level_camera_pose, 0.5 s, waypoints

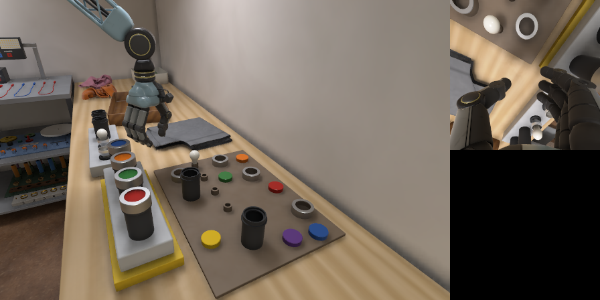R -234 344 762, 0 100 -1, -58 -1 -81, 55, tips 0 -40 176, 30 38 178, 0 38 178, -30 38 178. Camera 1279, 1 46 89, 100 -2 0
R441586440500600499442499419055t500500500i500500500m500500500r500500500

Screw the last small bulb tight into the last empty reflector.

R475594440501600500478501402055i500501500m500499500
